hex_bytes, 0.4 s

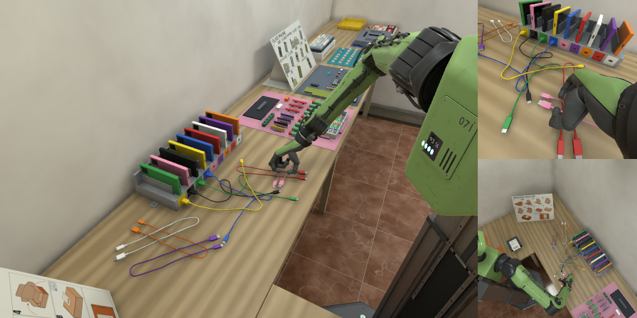R 147 760 845, -3 91 -40, -91 14 39, 13, tips 17 27 106, 17 67 107, 6 43 74, -10 40 66. Base. Camera 789, -2 63 78, 100 2 0

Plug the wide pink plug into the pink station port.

8678049236CC8E971BDE0800800800800800800800800800800800800800800800
